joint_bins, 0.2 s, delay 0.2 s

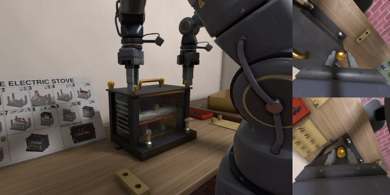R joints -47 33 -39 93 0 64 131, 462 -109 244, 0 0 -100, -88 48 0, 36. L joints 7 26 26 95 -32 71 -113, 463 174 243, 0 0 -100, -60 80 0, 36. Torso joints 489. Base. Camera -1 492 311, 77 -62 -18, -63 -78 -1

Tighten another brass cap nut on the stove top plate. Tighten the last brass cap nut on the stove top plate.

142 124 148 129 116 128 52 84 117 126 112 128 135 125 207 84 128 128 128 128
